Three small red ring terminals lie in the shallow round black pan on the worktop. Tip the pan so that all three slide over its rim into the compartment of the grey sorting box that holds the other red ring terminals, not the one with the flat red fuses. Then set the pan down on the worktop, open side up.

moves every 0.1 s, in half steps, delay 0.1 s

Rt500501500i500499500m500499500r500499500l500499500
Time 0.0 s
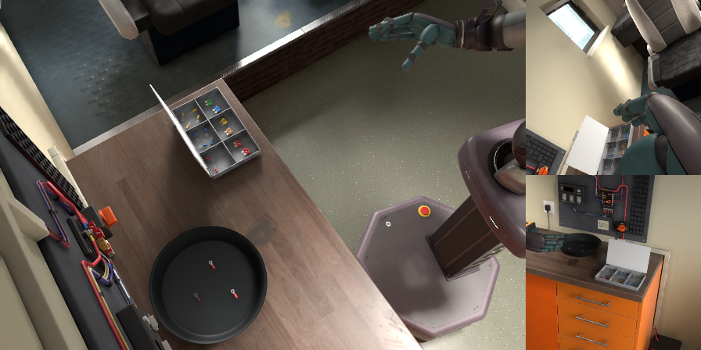C567 R568724421416521450450508586096t515488623i521606624m504606625r487607622l472604602e628640377

R497506497499498498500t500512501i500488501m500488500r500488500l500491505
R491516493497496493500t500511501i500487501l500492504
R490518491t500514501i500487501m500488500r500489500
R493512494498496494500t500513500i500488500m500488500r500488500l501490504
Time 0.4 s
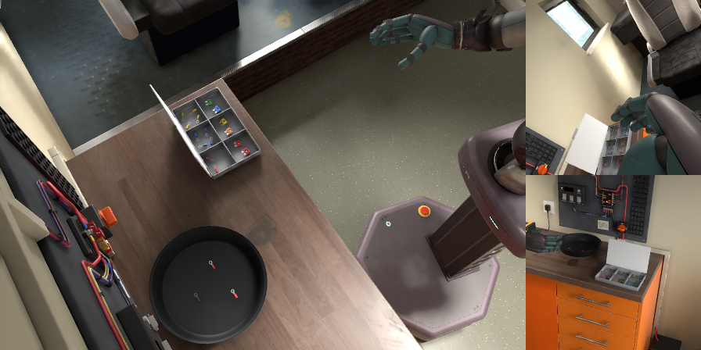C567 R567726420417522449450510586081t515498624i521593625m504596625r487596622l472596607e628640377

R497506497t500513500i500489500m500488500r500488500l500487502
Rt500512500i500490500m500488500r500488500l500487501
Rt500511500i500489500m500488500r500488500l500490500
Rt500510500i500488500m500488500r500488500l500490499
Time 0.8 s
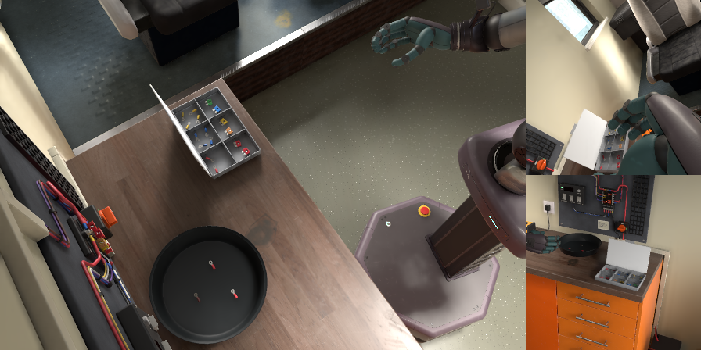C567 R566727420418523447449511585052t515513624i521580626m504581625r488582622l473580609e627640378

Rt500509500i500494500m500490500r500490500l500496500
Rt500502500i500495500m500495500l500496500
Rt500503500i500497500m500497500l500497500
Ri500497499l500497500
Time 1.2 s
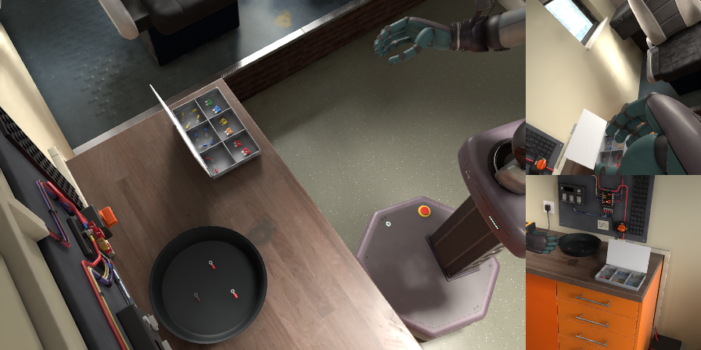C567 R566727420418523447449511585034t515522625i521572626m504570625r488571622l473574609e627640378

R499502498501500497500t500503500i500499500
R496508495499500496500t500505499i500497499m500498499
R489520489496496491500t500501500i500501500m500499500
R482534481493492483500i500501500m500501500
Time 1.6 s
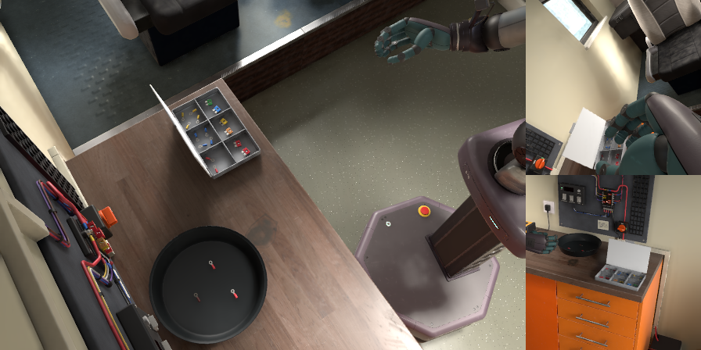C567 R566727419418524447449512585029t515525624i521568625m504569625r488570622l472571609e627640378

R475550475492488475500m500501500
R470568467491486465500
R466584457490484459500
R465596449492482452500
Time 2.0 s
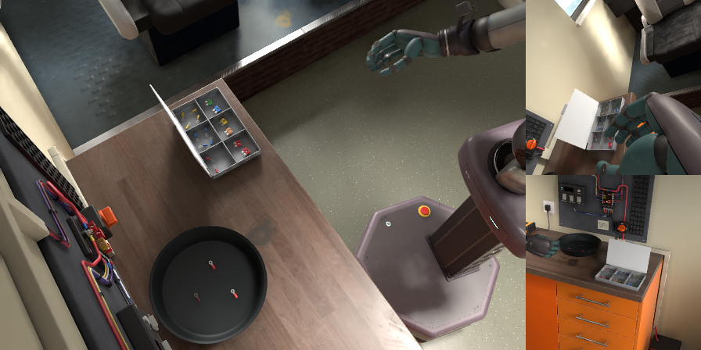C567 R562736415426533441446524581029t515525624i521569625m504569625r488570622l472571609e625641379

R466606445496480446500
R468614440502478439500
R472618440510478436500
R475618441518478435500e447514501
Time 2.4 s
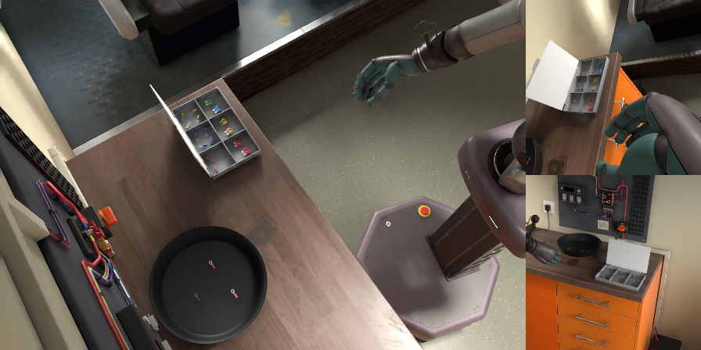C567 R557754406446550432447542574029t515525624i521569625m504569625r488570622l472571609e619642381

R475614447530476439500e444516498
R471606453538476444500e439518492
R463594461550476453500e434522485
R451580463556476463500e432524475
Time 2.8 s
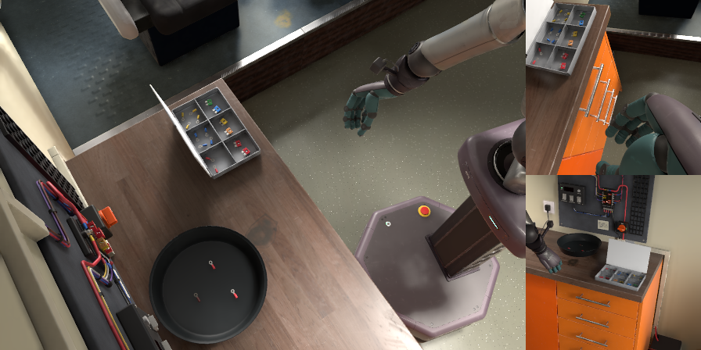C567 R554774398476573437453548574029t515525624i521569625m504569625r488570622l472571609e610645381

R434562463564474477500e429524467
R416544455565474492500e431528460
R398526443567472506500e431528454
R385510425564468520500e432530447
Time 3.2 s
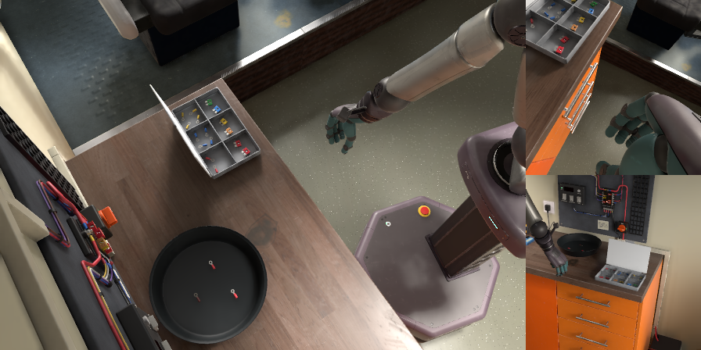C567 R544785392495593463447529580029t515525624i521569625m504569625r488570622l472571609e598649377

R373496399561458530500
R370488370559446537500
R374484343556436540500
R387480321553432544500
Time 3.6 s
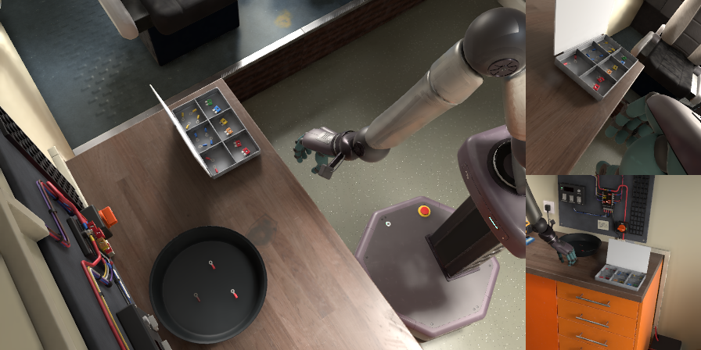C567 R523785378485599494427493569029t515525624i521569625m504569625r488570622l472571609e587654367

R407474304546432546500e447550418
R429470296538436548500e455548419
R450468299529442547500e463548422
R471468310521450543500e473544425
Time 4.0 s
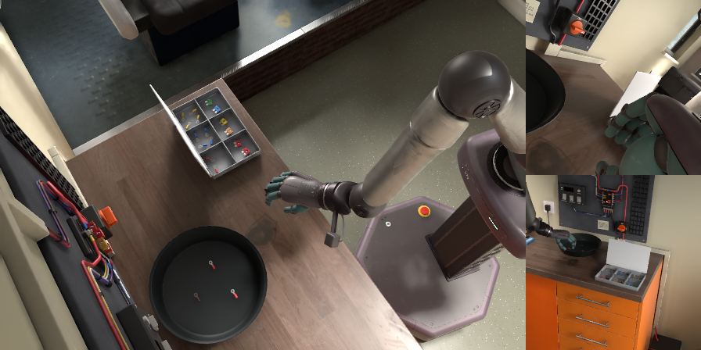C567 R507781348461592509414460533029t515525624i521569625m504569625r488570622l472571609e578661354

R488470326514456542500e479540431
R501472347509462535500e485536439
R508474372505468530500e489530449
R511478401503476525500e493524460
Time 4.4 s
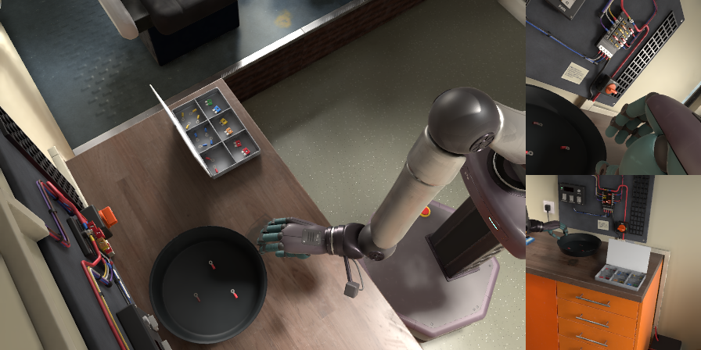C567 R503776320441580505420441508029t515525624i521569625m504569625r488570622l472571609e575668343

R510486432500484517500
R507492463500490511500
R504496483
hold
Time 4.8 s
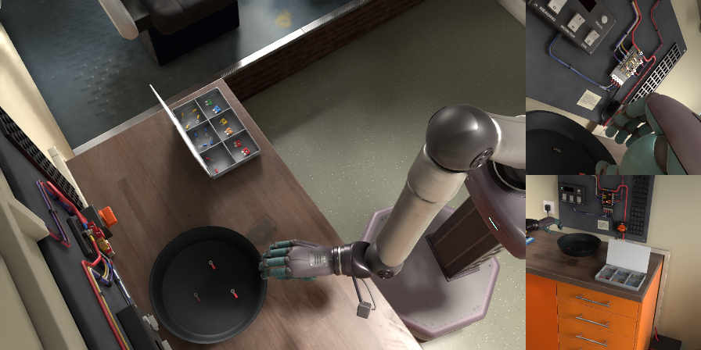C567 R504774309434575501425434500029t515525624i521569625m504569625r488570622l472571609e574671337

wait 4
R502498506
R504496505
hold
hold
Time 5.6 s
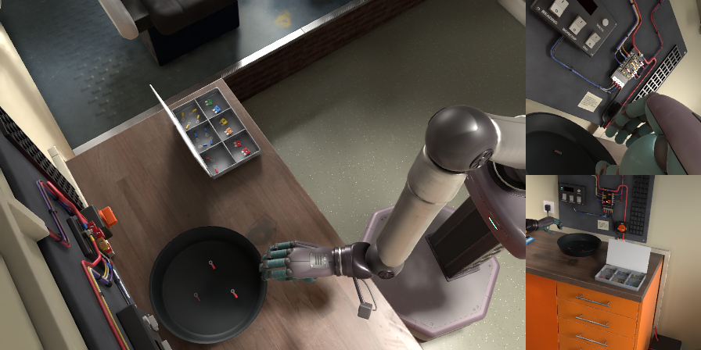C567 R504773308433574500426433500029t515525624i521569625m504569625r488570622l472571609e574671337

hold
hold
R499508503
R497518503
R494540502
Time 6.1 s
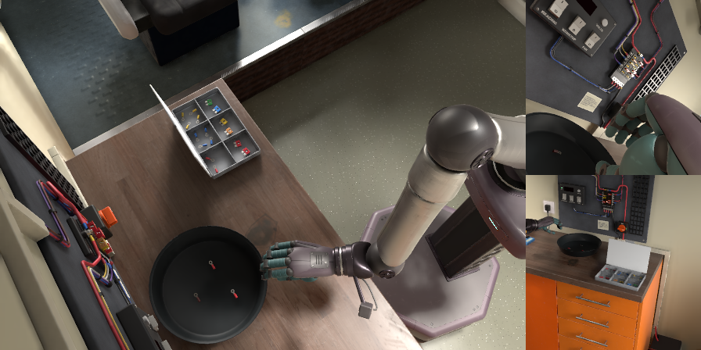C567 R504773308433574500426433500029t515525624i521569625m504569625r488570622l472571609e574671337

R490556502
R487570501
R487574501
R489562500
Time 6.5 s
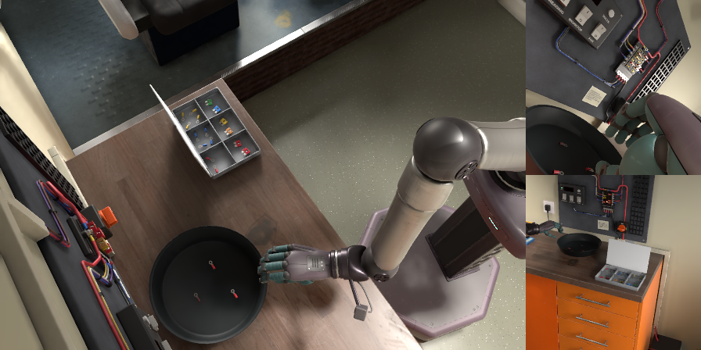C567 R503781308433574500426433500029t515525624i521569625m504569625r488570622l472571609e570678335

R494546500
hold
hold
hold
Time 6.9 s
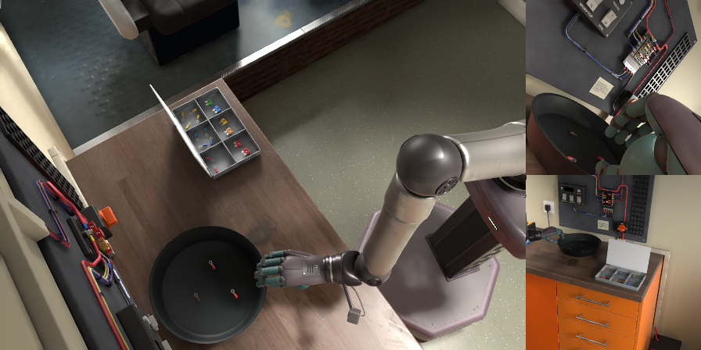C567 R501790308433574500426433500029t515525624i521569625m504569625r488570622l472571609e565686333

R501500502
hold
hold
R499508503
R497518503
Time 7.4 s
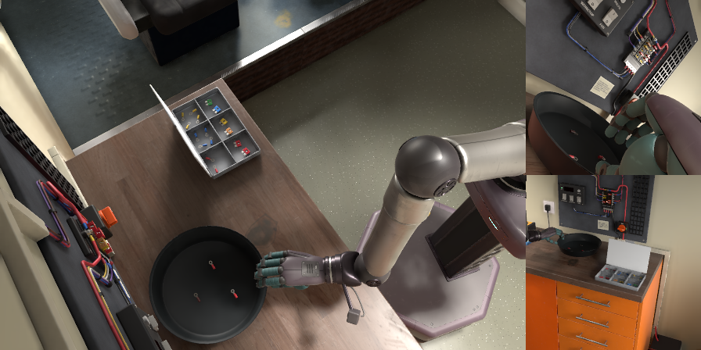C567 R501791308433574500426433500029t515525624i521569625m504569625r488570622l472571609e565686333

R491534504
R486548503t500505500i500495500m500496500r500495500l500495500
R484558502
R484562502t500505500i500495500m500496500r500494500l500495500
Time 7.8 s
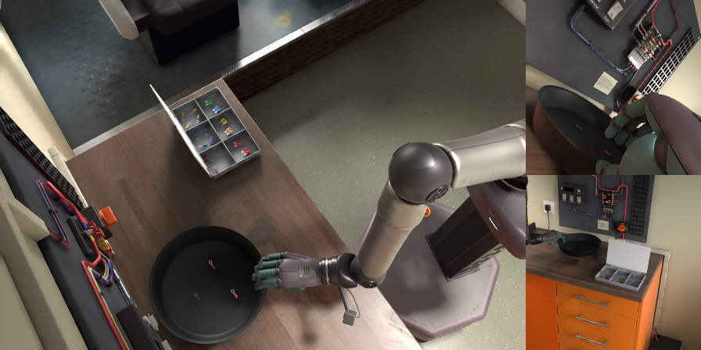C567 R499796308433574500426433500025t515527625i521567625m504567625r488567622l472569609e563691332

R486554503t500499500i500495500m500496500r500494500l500495500
R491540504t500498500i500495500m500496500r500494500l500495500
R493526503i500495500m500496500r500494500l500495500
R495518504i500495500m500496500r500494500l500494500
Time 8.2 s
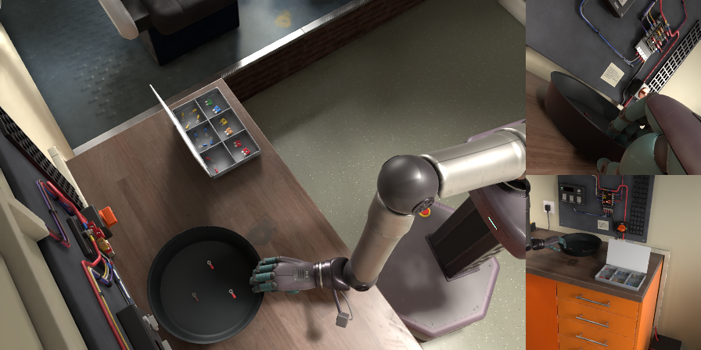C567 R497804308433574500426433500019t515528624i521562625m504563625r488561622l472563609e560699330

R499516503i500495500m500496500r500494500l500499500
R501514502i500495500m500495500r500494500
R501508502i500494500m500495500r500495500
R501508502i500495500m500495500
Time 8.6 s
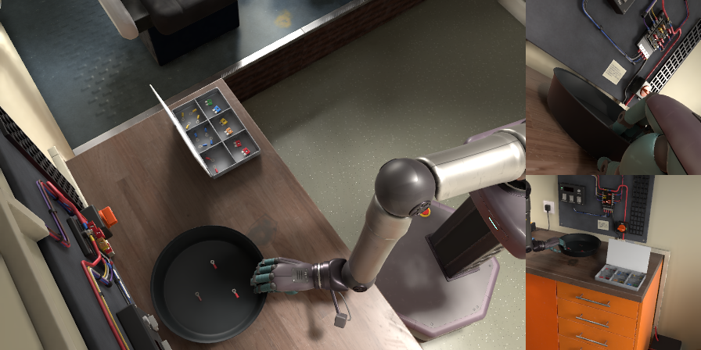C567 R497807308433574500426433500011t515530624i521555626m504557625r487553622l472561609e560702330

Rm500495500l500501500
Rt500504500i500496499m500499500r500498499l500499500
Rt502516496i499491496m500498498r501496498
Rt503527489i498485492m500495496r501495498l501498499
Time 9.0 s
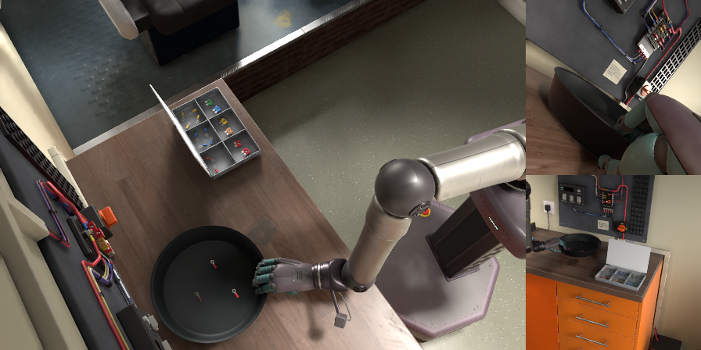C567 R497807308433574500426433500004t515532624i521551626m504552625r487551622l472562609e560702330

Rt504530486i498484491m500494496r501494497l501497499
Rt504529487i499483493m501494498
Ri500483493m501494498r501493497l500499500
R501492502t503527488
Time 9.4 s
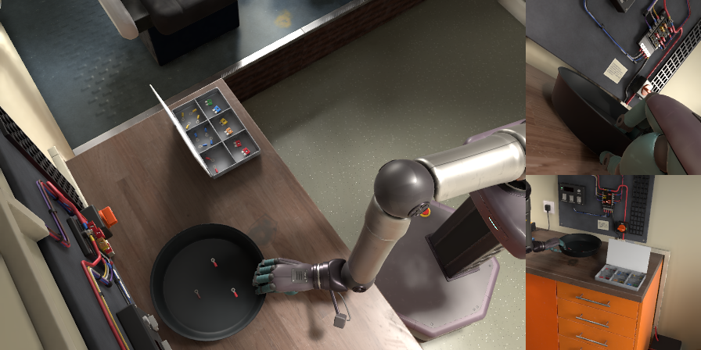C567 R496808308433574500426433499000t516536623i521550625m504551623r487551622l473559609e560703330

R501482502t502526489i498485493m500496498r501495498
R501466502t503528488
R501452502t502525490i499487494m500497499
R501442504t503528487i500484492m500497498
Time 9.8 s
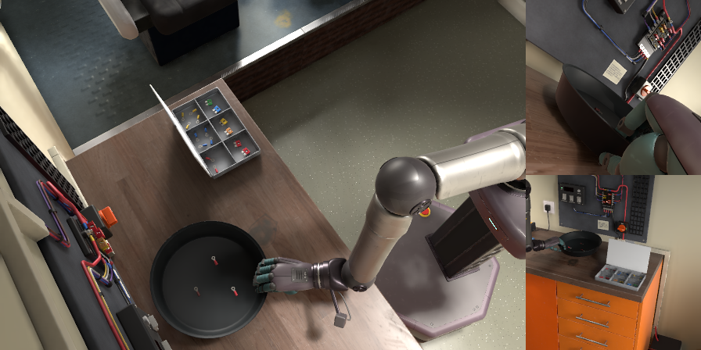C567 R496805308434575500425434500000t515535623i518548625m505549623r488549621l473559609e560701330

R503442503t503529487i501483492m500496498
R503456501
Ri499483492r500498499
R501488502
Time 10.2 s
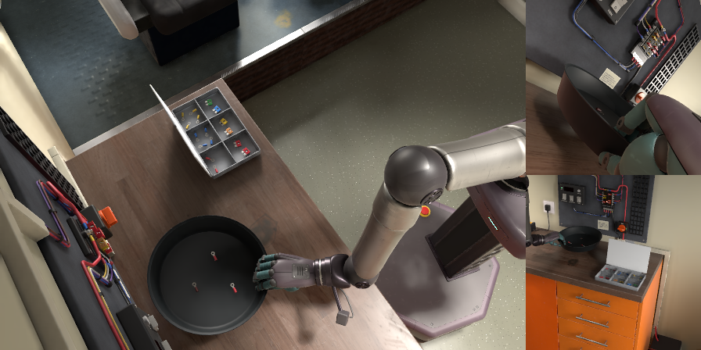C567 R497797308434575500425434500000t516535623i521549625m504549623r488549621l473559609e562693332

hold
hold
hold
R505494502505500502500
R510486503508502499500
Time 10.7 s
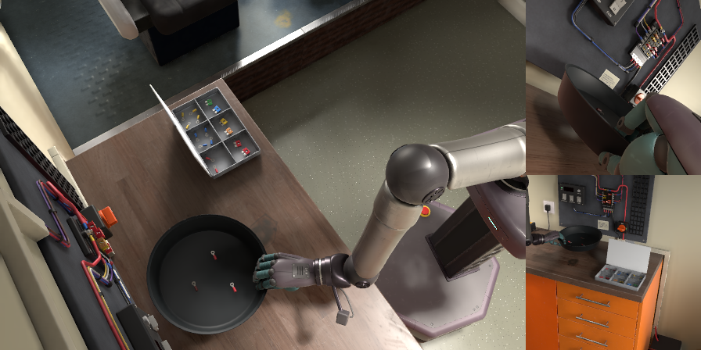C567 R497797308434575500425434500000t516535623i520549625m504549623r487549621l473559609e563692332

R514464503517502493500t501529486r501497499
R519440504525504488500e536426505
R527410509530504484500
R536388514532504483500
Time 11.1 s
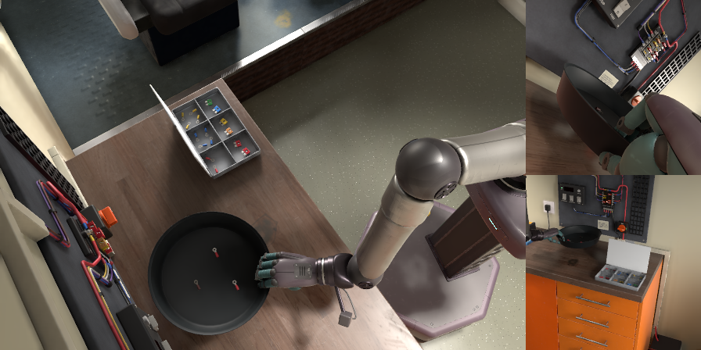C567 R499791309437578508422438495000t516535623i520549625m504549624r488550622l473559609e566686332

R541378527527506485500
R544378536522506489500i499484493m500495497r501495498
R544386547515506494500
R543396554509506496500
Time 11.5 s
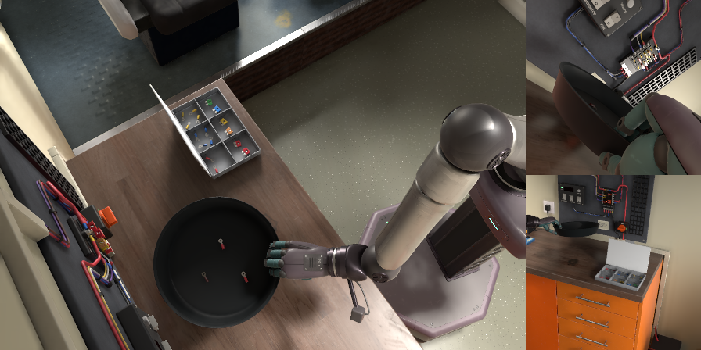C567 R504775312444580520417445489000t516535623i520549625m504549624r488551622l473559609e578667335

R539406562508506499500
R535414568506508500500
R531422574504508500500
R528428577503510501500i499487493r501494497
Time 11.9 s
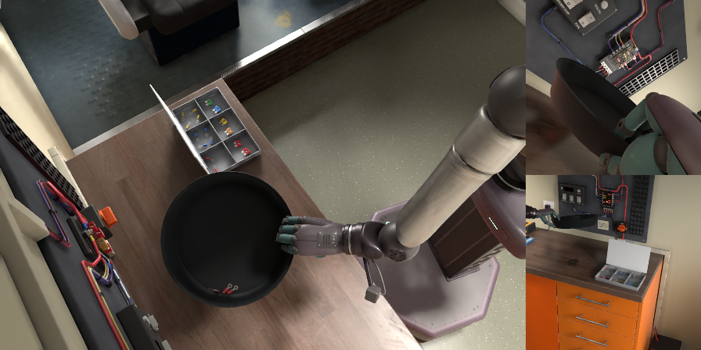C567 R511758323447581526415448489000t515535623i520547625m503549624r488551623l473559609e592654342

R523436581503510501500
R519442583503510501500
R516450584504512500500
R514454585504512500500
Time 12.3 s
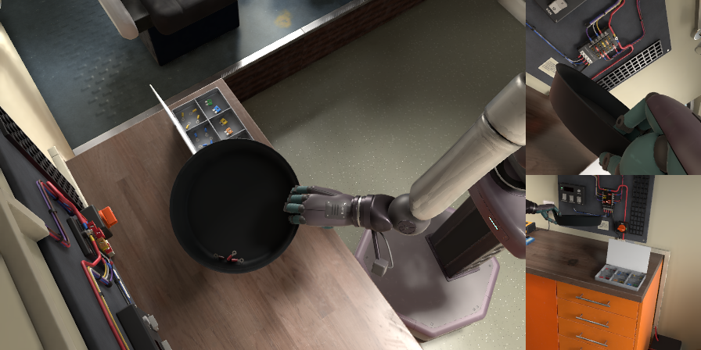C567 R515748335449581530415449493000t516535623i522548625m503550624r488551623l473559609e603646349

R512462586504512500500
R509466589503514501500
R507472590503514501500
R504476588503516501500t501529487i497487494m501494496
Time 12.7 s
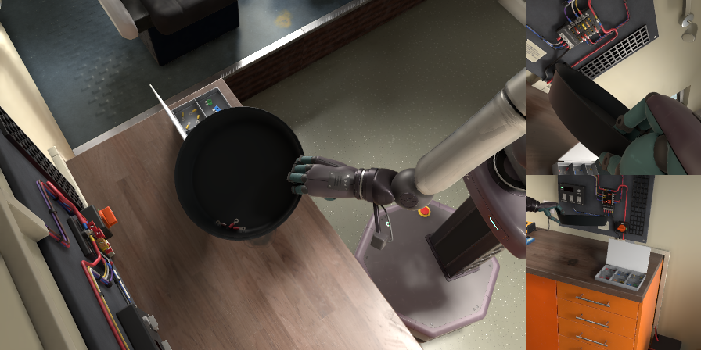C567 R516743349452580535414449498000t516535623i522548625m503550624r488551623l473559609e612642354

R502484589504516500500
R502488587504516500500
R500494588504516500500t500530486i494490495r500493496
R498498589504518499500
